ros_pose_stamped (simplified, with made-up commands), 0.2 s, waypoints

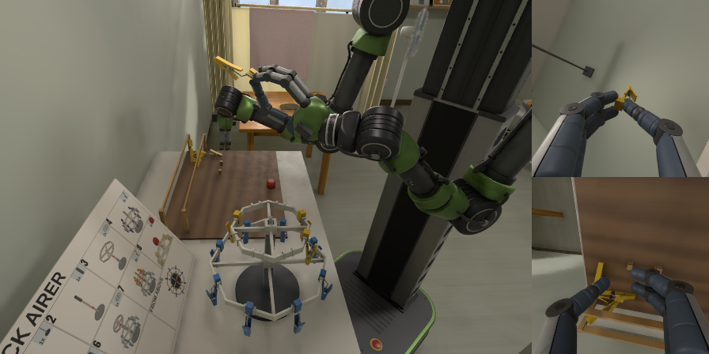R 347 -593 103, -1 -18 -98, 47 87 -17, 28, tips 0 -23 145, 12 22 146, -12 22 146. L 522 -160 487, 45 -71 54, 16 -53 -83, 4, tips 0 11 146, 12 -12 147, -12 -9 146. Base. Camera 868 262 662, -53 -61 -58, -77 64 3
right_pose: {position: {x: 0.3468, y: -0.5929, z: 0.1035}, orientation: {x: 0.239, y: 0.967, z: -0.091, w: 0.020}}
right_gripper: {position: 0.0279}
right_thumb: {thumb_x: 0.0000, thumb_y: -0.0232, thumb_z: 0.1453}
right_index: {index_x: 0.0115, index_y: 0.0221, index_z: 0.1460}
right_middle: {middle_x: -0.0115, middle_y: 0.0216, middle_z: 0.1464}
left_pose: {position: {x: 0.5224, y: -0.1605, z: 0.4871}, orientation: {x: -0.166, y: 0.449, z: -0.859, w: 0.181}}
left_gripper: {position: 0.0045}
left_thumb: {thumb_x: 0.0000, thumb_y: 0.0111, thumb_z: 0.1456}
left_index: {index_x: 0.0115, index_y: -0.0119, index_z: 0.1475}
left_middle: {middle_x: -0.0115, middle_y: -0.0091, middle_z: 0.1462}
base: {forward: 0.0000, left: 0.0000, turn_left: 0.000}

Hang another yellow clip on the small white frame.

right_pose: {position: {x: 0.3451, y: -0.6540, z: 0.0790}, orientation: {x: 0.354, y: 0.935, z: -0.028, w: 0.017}}
right_gripper: {position: 0.0281}
right_thumb: {thumb_x: 0.0000, thumb_y: -0.0224, thumb_z: 0.1453}
right_index: {index_x: 0.0115, index_y: 0.0225, index_z: 0.1461}
right_middle: {middle_x: -0.0115, middle_y: 0.0220, middle_z: 0.1464}
left_pose: {position: {x: 0.5176, y: -0.1821, z: 0.5149}, orientation: {x: -0.041, y: 0.491, z: -0.823, w: 0.282}}
left_gripper: {position: 0.0000}
left_thumb: {thumb_x: 0.0000, thumb_y: 0.0043, thumb_z: 0.1429}
left_index: {index_x: 0.0115, index_y: -0.0021, index_z: 0.1436}
left_middle: {middle_x: -0.0115, middle_y: -0.0079, middle_z: 0.1458}
base: {forward: 0.0000, left: 0.0001, turn_left: 0.000}
